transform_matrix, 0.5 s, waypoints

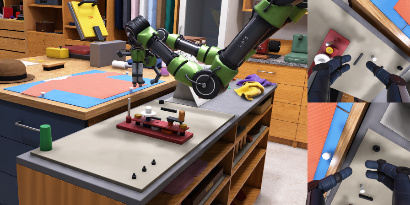R 723 -107 113, -5 -3 -100, -85 -53 5, 25, tips 0 -22 129, 12 21 131, -12 21 131. L 631 131 178, 2 -7 -100, 49 -87 7, 34, tips 0 25 145, 12 -25 146, -12 -27 146. Base. Camera -110 1321 480, 47 -84 -27, -87 -50 5
right matrix: 0.527 -0.848 -0.048 0.723 -0.850 -0.527 -0.025 -0.107 -0.004 0.054 -0.999 0.113; gripper: 0.025; thumb: 0.000 -0.022 0.129; index: 0.012 0.021 0.131; middle: -0.012 0.021 0.131
left matrix: 0.869 0.494 0.015 0.631 0.494 -0.867 -0.067 0.131 -0.020 0.066 -0.998 0.178; gripper: 0.034; thumb: 0.000 0.025 0.145; index: 0.012 -0.025 0.146; middle: -0.012 -0.027 0.146
base: 0.000 0.000 0.000

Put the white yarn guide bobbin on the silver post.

right matrix: 0.527 -0.848 -0.049 0.723 -0.850 -0.527 -0.025 -0.108 -0.005 0.054 -0.999 0.112; thumb: 0.000 -0.021 0.130; middle: -0.012 0.020 0.131
left matrix: 0.893 0.449 -0.026 0.636 0.449 -0.892 0.041 0.028 -0.005 -0.048 -0.999 0.095; gripper: 0.026; thumb: 0.000 0.022 0.145; index: 0.012 -0.023 0.146; middle: -0.012 -0.022 0.146
